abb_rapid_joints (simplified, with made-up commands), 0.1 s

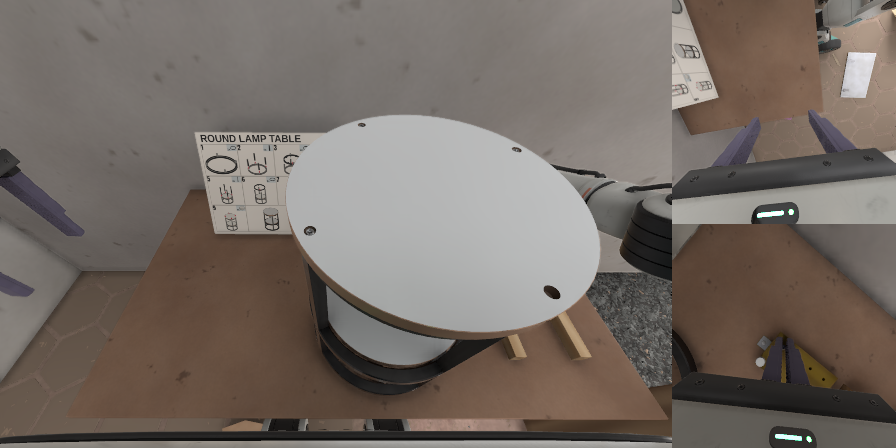R joints 74 31 -103 42 103 -51 -23, 648 -313 651, 24 14 -96, 51 -86 0, 7. L joints 90 86 -73 116 98 -106 -62, 348 420 931, 0 0 -100, -100 4 0, 90. Torso joints 278. Base. Head 0 50. Camera 147 0 1242, 64 0 -77, 0 -100 0
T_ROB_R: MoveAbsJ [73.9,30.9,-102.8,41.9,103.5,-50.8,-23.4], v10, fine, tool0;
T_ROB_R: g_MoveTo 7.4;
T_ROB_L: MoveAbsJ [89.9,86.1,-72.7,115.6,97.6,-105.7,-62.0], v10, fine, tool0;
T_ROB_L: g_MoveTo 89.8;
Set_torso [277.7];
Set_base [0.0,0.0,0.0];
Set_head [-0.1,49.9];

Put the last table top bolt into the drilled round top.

T_ROB_R: MoveAbsJ [74.1,31.1,-102.8,42.3,103.3,-50.9,-23.2], v20, fine, tool0;
T_ROB_R: g_MoveTo 0.1;
Set_base [-0.1,0.0,0.0];
